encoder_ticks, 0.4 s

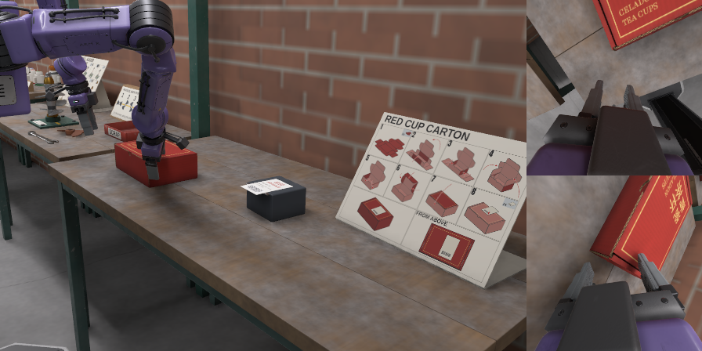R joints 103 36 40 111 -134 -16 -24, 481 -73 76, 32 51 -79, 56 57 60, 82. L joints 146 -4 5 134 48 1 -78, 397 211 137, 21 -1 -98, -57 -81 -12, 40. Torso joints 806. Base. Camera -185 -1387 509, 60 74 -31, 78 -63 2
3216,2462,2502,3314,527,1868,1780,82,3704,2002,2110,3571,2595,2062,1162,40,806,0,0,2048

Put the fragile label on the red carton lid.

3457,2388,2378,3415,676,1707,1763,50,3705,1988,2106,3566,2603,2048,1168,40,806,0,0,2048
